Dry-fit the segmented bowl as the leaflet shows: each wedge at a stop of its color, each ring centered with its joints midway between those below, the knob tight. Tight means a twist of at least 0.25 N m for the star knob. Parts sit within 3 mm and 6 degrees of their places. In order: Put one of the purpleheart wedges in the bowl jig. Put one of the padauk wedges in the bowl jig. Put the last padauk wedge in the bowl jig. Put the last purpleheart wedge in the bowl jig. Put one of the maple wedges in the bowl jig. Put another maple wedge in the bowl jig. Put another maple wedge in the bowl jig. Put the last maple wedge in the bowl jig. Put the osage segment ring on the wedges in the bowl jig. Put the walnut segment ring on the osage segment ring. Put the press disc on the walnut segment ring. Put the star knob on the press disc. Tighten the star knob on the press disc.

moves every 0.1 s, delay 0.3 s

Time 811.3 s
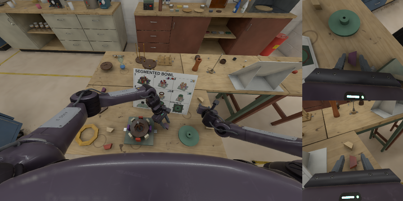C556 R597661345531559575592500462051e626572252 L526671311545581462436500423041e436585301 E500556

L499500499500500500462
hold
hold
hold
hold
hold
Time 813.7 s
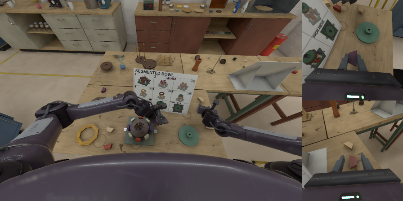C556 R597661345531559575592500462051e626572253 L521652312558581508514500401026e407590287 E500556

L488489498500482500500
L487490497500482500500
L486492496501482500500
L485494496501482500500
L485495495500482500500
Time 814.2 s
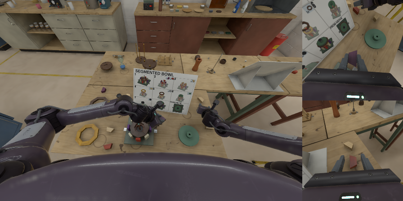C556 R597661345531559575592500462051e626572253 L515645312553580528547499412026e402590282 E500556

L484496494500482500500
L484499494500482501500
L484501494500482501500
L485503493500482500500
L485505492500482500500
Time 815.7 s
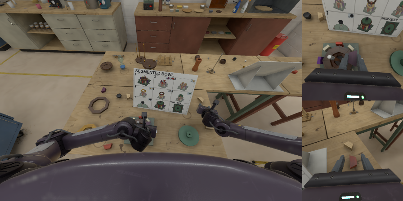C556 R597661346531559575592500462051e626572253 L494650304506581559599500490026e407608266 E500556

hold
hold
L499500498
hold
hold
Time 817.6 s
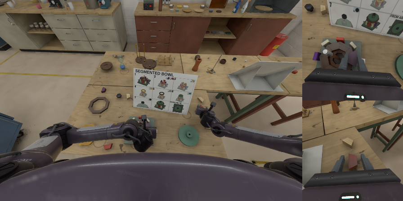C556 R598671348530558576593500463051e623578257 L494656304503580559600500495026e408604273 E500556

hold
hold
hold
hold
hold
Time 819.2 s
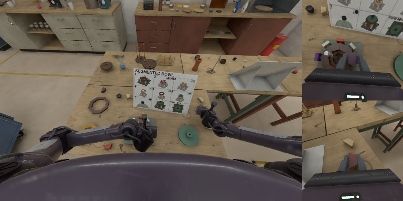C556 R598665347524558578595500470025e627571252 L494651305504581559600499495036e408609264 E500556

R466476476500481500500 L476484543503500500500
R461482476500482500500 L470489541503500500500
R458486476501482500500 L467492540504500499500
R456489477501482500500 L466494539504500499500
R456492477500482500500 L466494539503500500500e474475511
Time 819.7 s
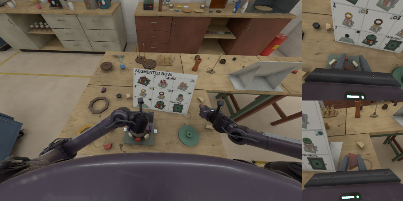C556 R584649336498558581600500503025e631557242 L487640325504578562600500495051e407611259 E500556

R455494478500482500500 L466495537503500500500e477477505
R455495479500482500500 L465496536503501500500e478476503
R454496479500482500500 L464497537503501500500
R453497480500482501500 L464497537503500499500
R453498481500481501500 L464497536503500499500
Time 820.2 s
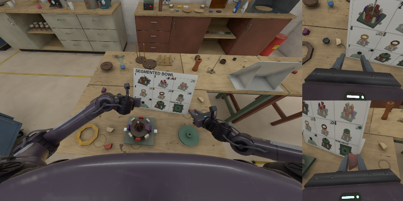C556 R561644324471558576593499536025e631556240 L468638347504574567600500495051e393597264 E500556

R454499481500481500500 L464497536503500500500
R453500481500482500500 L464498536503500500500
R454501481500482500500 L464498535
R454501482500482500500e493518521 L464498536502500500500
R454501483500482500500 L465498535
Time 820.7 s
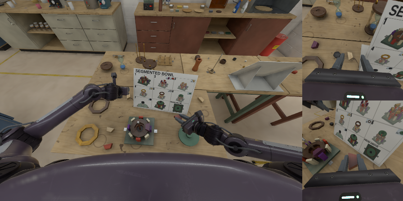C556 R535644313447558562575499566025e630563245 L449637368505571570600499494051e387589265 E500556

R454502483500482499500 L464498535
R455503482499482499500 L465497535
R455503483499482500500 L468497533
R456504483500482500500 L472497530
R458505484500483500500 L476497524500500500500
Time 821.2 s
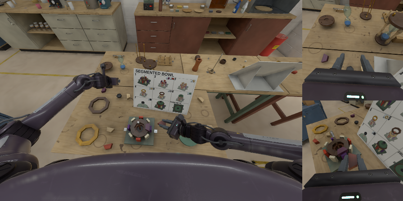C556 R510645303429558540549499587025e625574257 L428636388505570572600500494051e389586271 E500556

R462505485500484500500 L481497519
R467505487500486500500 L488497513
R472505488500488500500 L493498508
R479506490500491500500e481508520 L498498503
R485507492500493500500
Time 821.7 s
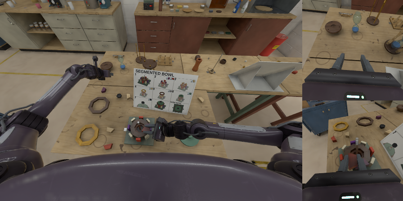C556 R487648295420559515518499598025e613586271 L415635402505570571600499494051e394584278 E500556

R492506495500496500500
R498504498
hold
hold
hold
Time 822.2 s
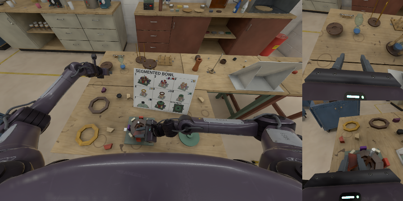C556 R478651291419559504505500600025e606589277 L414635404505570571600499494051e394583279 E500556

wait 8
R502500499 L502499499
hold
hold
hold
hold
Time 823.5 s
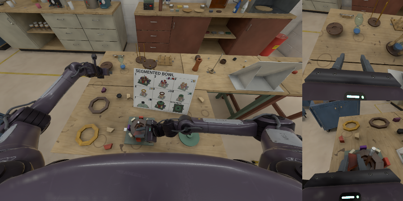C556 R478652291419559505505500600025e606589277 L414635404505570571600499494051e394584279 E500556

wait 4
R502501498500500501500
R503503497
R502505497499500501500
R501506498
R501506498
R501505498
R500503498
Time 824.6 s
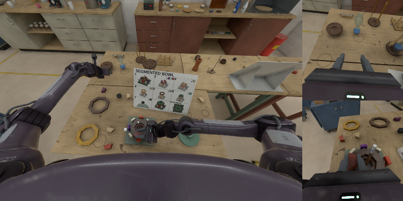C556 R479654291418558504505501600025e607589276 L414635404505570571600499494051e394584279 E500556

R500502498501500500510
hold
hold
R501500499
hold
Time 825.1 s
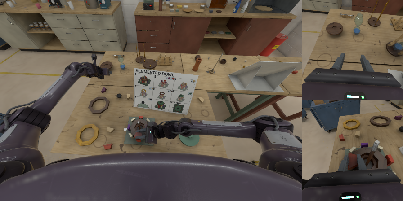C556 R479656290418558504505500600025e606590276 L414635404505570571600499494051e394584279 E500556

hold
hold
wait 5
R501496499 L501502498
R500491498 L501507498
R495484497500498499500 L501511498
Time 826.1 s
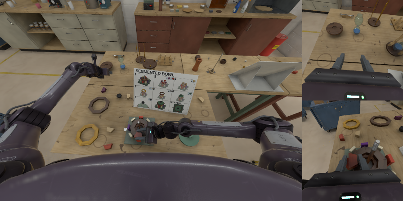C556 R479656290418558504505500600035e606590276 L414635404505570571600499494051e394584279 E500556

R489479494500496498515 L501513499501500501500
R477475487500492496500 L501511499
R468472479500488494500 L501507498
R470465480500486493500
R477462488501487494500 L500500499
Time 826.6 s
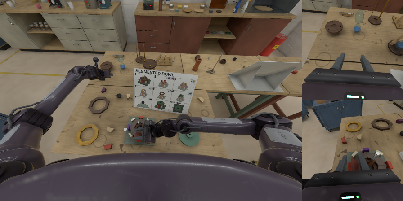C556 R473647287420560499499500600041e602589281 L414641404504569572600500494051e395585279 E500556

R477474504501489494500
R474491517500491495500
R477506517500494498500
R485516510
R493516503
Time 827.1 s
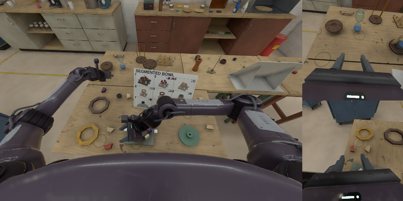C556 R458633286430569483477501597050e582582299 L414642404504569572600500494051e395586279 E500556

R499511499
R501505498
R501502499
hold
hold
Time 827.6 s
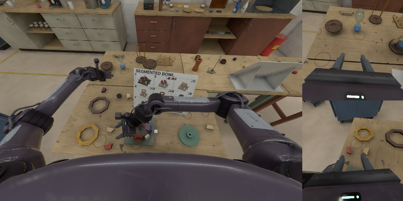C556 R453640288430569481474500597050e576585299 L415642404504569572600500494051e395586279 E500556

B499501500
B494508500
B486520500
B478532500
B474538500
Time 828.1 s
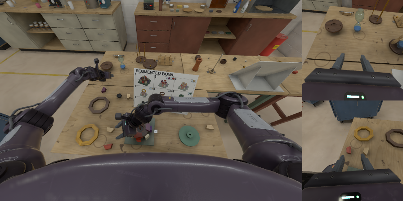C557 R453640288430569481475500597050e575585298 L414642403504569572600500494051e394586278 E500556

B474537500
B480528500
B490514500
hold
hold
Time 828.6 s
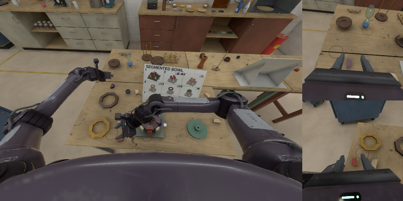C556 R454640289431570482475500597050e579585301 L415642404505569572600499494051e398586280 E500556

R503499500500500500500
hold
hold
hold
hold
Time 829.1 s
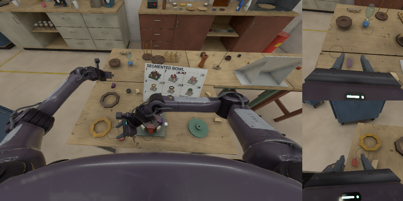C557 R453640288430569481475501597050e575585298 L414642403504569572600500494051e394586278 E500556

hold
hold
hold
R500503498e498503501 L500502498e502503502
R500510498e499510500 L500509498e502511503
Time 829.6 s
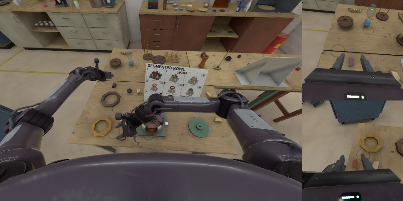C556 R454640288430569481475500597050e576585299 L415642404504569572600500494051e395586279 E500556

R501518499e499518500 L500517499e503518503
R501523500e499522500 L501523499e504522503
R501524500e499522499 L502524499e504522503
R501522499e499521500 L502521498e503521502
R501517498e500519501 L501515498e502519502
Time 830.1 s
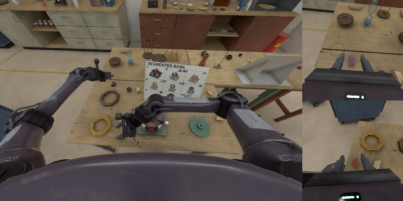C556 R453641289430569482475500597050e576585299 L414643404504569572600500494051e396586279 E500556

R501508498e500513502 L500507498e501514503
hold
L501498499
hold
hold
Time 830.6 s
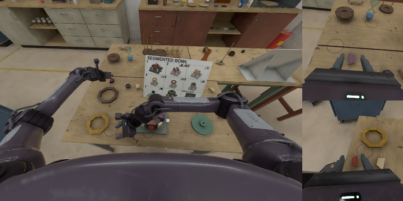C556 R453640288430569481475500597050e577585299 L414641404504569572600500494051e395586279 E500556

R499504500
R497509501
R496517501
R496523500
R497523500501500500500
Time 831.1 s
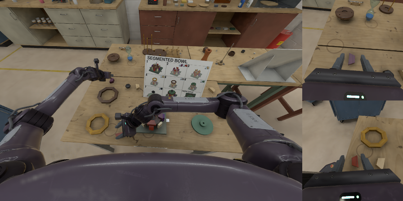C556 R453642289430569482475500597050e575585299 L414642404504569572600500494051e395586279 E500556

R499521500
R500517500
R501514499500500500460
R501509498500500500460
R501505499500500500460
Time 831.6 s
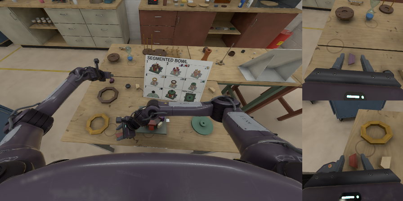C556 R451654289431570482475500597050e573590297 L415642404504569572600500494051e396586279 E500556

R501502500
R501500499500500500463
hold
hold
hold
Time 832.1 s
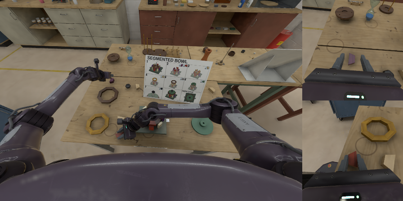C556 R451657289431570481474500597026e572591297 L415642404504569572600500494051e395586279 E500556

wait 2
R501495501 L501501500
R503490504500501500500 L501504502
R508482515500504500500 L501508502
R513475526500507500500 L501509501
R518469533500509500500 L500506500
R521466536501511501500 L501502499
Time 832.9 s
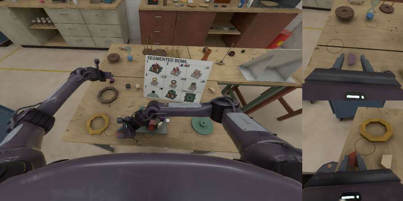C556 R452653293430570484477500597025e574589298 L415644405505569572600500494051e397586280 E500556

R523466536501511501500
R526467535500510500500 L501499498
R529469535500510500500
R533473533500509500500
R538479530500505500500
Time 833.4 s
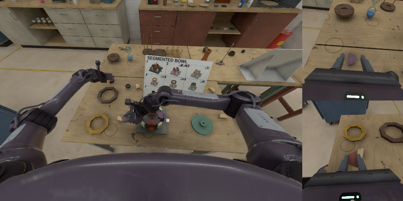C556 R464635312428569498496500600025e587580298 L414646405505569572600500494051e397587280 E500556

R543486527
R545496522
R544505516
R538514508
R530519501
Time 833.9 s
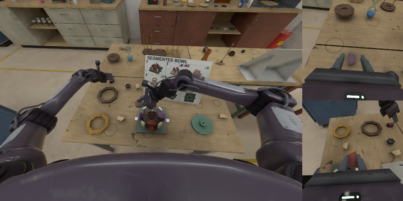C556 R485626329428570504505500600025e601572292 L414646405504569572600500494051e397587280 E500556

R522519497
R515517495
R508512496
R502507498
hold
